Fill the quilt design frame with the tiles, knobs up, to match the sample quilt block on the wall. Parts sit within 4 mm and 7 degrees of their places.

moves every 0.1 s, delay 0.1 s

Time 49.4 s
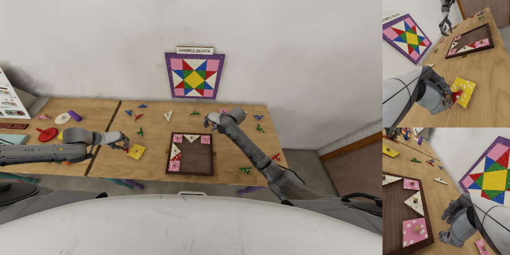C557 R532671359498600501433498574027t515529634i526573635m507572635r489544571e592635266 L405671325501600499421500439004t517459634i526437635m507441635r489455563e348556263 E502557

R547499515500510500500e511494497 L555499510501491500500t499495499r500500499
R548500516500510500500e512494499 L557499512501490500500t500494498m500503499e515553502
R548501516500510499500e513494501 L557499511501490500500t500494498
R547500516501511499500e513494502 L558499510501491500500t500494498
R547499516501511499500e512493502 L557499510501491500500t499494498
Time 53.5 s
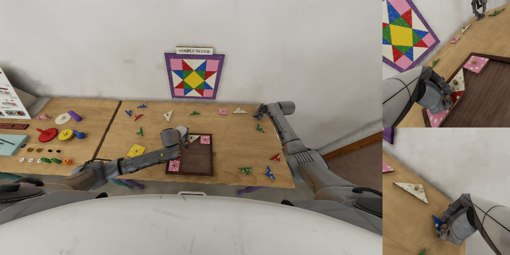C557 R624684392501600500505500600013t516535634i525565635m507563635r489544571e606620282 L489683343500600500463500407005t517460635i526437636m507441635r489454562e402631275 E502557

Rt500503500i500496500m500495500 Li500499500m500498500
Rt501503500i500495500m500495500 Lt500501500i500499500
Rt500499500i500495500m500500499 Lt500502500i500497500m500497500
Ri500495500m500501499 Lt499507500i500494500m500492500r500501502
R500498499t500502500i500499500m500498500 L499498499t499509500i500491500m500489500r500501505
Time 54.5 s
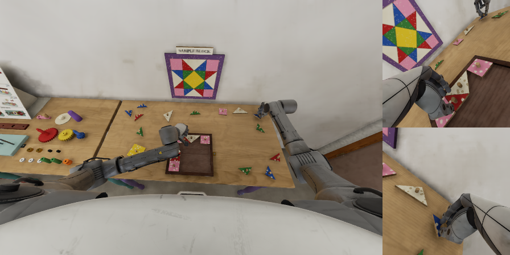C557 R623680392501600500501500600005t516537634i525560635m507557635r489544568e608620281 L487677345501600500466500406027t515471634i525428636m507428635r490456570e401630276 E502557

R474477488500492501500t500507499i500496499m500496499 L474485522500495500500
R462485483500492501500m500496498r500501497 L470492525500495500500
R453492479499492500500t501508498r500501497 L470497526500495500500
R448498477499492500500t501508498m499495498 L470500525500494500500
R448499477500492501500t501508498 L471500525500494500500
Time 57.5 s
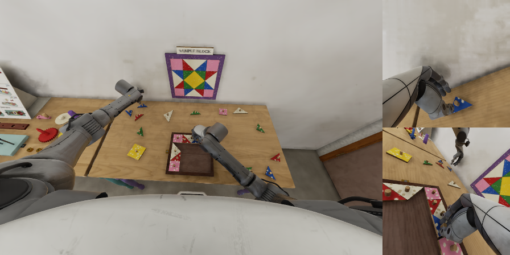C557 R510680341501600500434500576003t516538634i526559635m506556635r489546562e579642254 L404675420500600500521500402027t515471634i525428636m507428635r490457571e401603309 E502557

hold
L501498498
hold
Rt500507498i499496499m500498499
R502500499
hold
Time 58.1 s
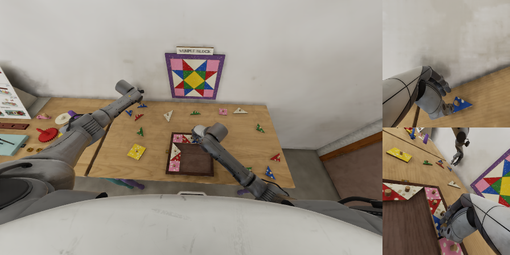C557 R510680341500600500434500576003t516538634i526559636m507556635r489546562e579642254 L404675420500600500521500402027t515471634i525428636m507428635r490457571e401603309 E502557

hold
hold
R502500499499500502500 L502505499500499500500
R504501499499501504500 L504512499t500498500i500502500m500501500
R504503499499501503500 L504516499t501495500i500505500m500505500
R503505499t500507498i499495498 L502515498500500500500t501495500i500505500
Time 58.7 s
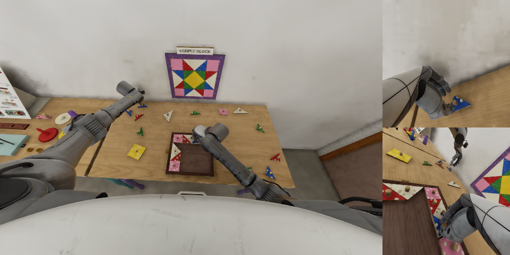C557 R511680341498600499435499576003t517538634i526559636m507556635r489546562e580642254 L405678421500600500522500402026t515470634i525428636m507428635r490457571e403604310 E502557

R502504502t500507498 L501513498t501495500i500506500m500505500
R502503504t500505498i499497498m500498499 L501509498t501496500i500506500m500505500
Rt500502500i500499500m500499500 L501505498t501496500i500506500m500505500
R502501500t500499500i500501500m500501500 L500502498t501496500i500506500m500505500
R501500499 L501500499t501496500i500506500m500505500
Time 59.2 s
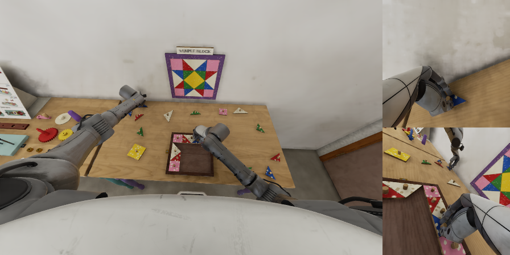C557 R511683342497600498435499576004t516538634i526560636m507556635r489546562e580642254 L405684420500600500522500403010t516463634i526438636m507437635r490457571e408605311 E502557

Rt500499500i499501500m500501500 Lt500501500i500503500m500505500
Rt500499500m500502500 Lt500496499i499502499m500501499
Rt500497500i500503500m500504500 Lt501491497i499503498m500501498r500500497
Rt499494500i500510500m500510500r500499503 Lt501491497
R501498499t499492500i500510500m500513500r500499505 L501498498t501492498i499504499m500503499r500500497
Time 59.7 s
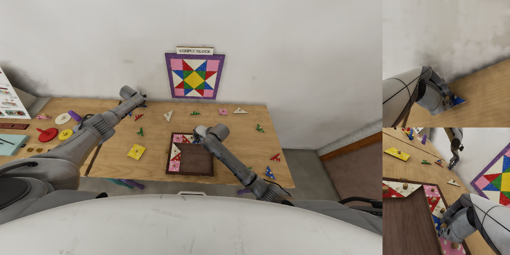C557 R512683343497600499435499576009t516535634i525562636m507559635r489546562e580642254 L405685421500600500522500402005t517462634i526441636m507439635r490457571e409605312 E502557

R501492499i500508500r500498507 L501494497t500494499r500500497
R502486500500501500500 L501489497500501500500t500496499i499504499r500500497
R505479505t500500499r500499504e498499507 L503480496500505500500t500495499r500499497
R509476510500502499500t500501500e500497512 L505474493500508500500e475491493
R514479517500503499500 L512474485500509500500t501494498r500499499
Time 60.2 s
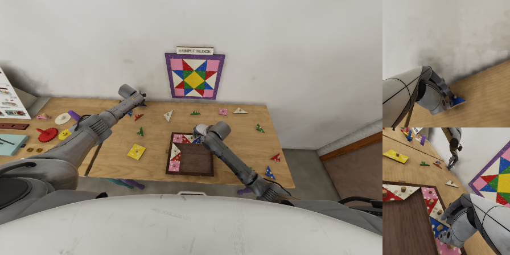C557 R512678343497600499436499577028t515528634i526573636m507572635r489544570e580642255 L405681420500600500519500402005t517461634i526441636m507440635r490456565e405605310 E502557

R519486523 L520477477500510499500t501493498
R522493526500502500500i500499499 L529485467500510499500t501492498i499504499r500499499
R522497526501503500500 L536492460499510499500t501492498r499499498
R522499526501503500500 L539498457499510500500i499505498
R522500525501502500500 L539499457499511500500t501493498m499504498
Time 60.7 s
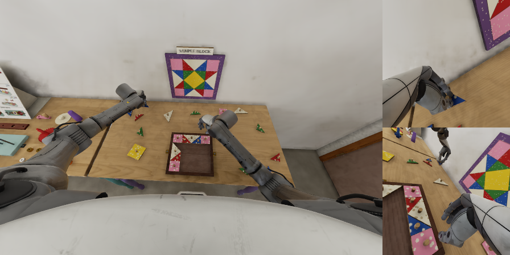C557 R522672356498600499439500580026t515529634i526572635m507572635r489544571e584639264 L417672407500600501502501400005t517461634i526441636m507439635r489455563e389606298 E502557

R522499526501502500500 L538500457499511499500e488506481
R522500526500503500500 L539500457499510499500e490506482
R522499526500503499500 L538500456499510499500
R522500525501503499500 L539500456499510499500
R522499525 L539500457499510499500
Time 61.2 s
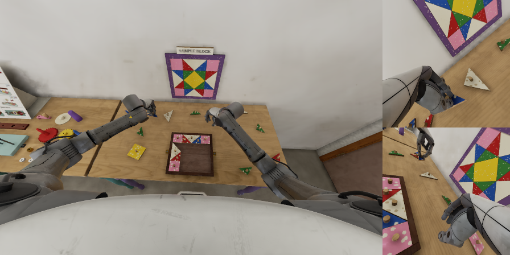C557 R533672370498600499443500582026t515529634i526572635m507572635r489544571e588634273 L436671385500600501484501401004t517461634i526442636m506440635r489455562e383610287 E502557

R522499526501502500500 L539499457499511500500
R522499526501503500500 L539499457499511500500t500492498i499503499m500503499
R522499526501503500500 L539500456499510499500t500492498
R521500525500503499500 L539500456499510499500t500493498e504509492
R521500525500503499500 L538500456499510500500t500493498e506508494
